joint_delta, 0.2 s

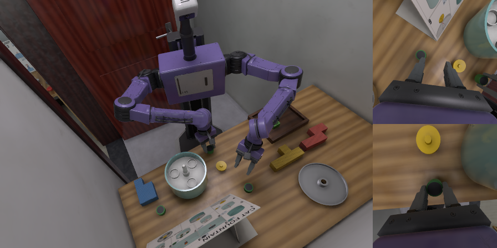R joints 110 22 71 112 69 80 43, 430 7 46, 19 8 -98, 39 -92 0, 38. L joints 100 42 85 91 74 79 -21, 605 124 123, 29 -31 -91, -73 -68 0, 48. Torso joints 662. Base. Camera 976 -56 983, -61 -3 -79, 14 98 -14

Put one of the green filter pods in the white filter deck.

R549519532485552549441494
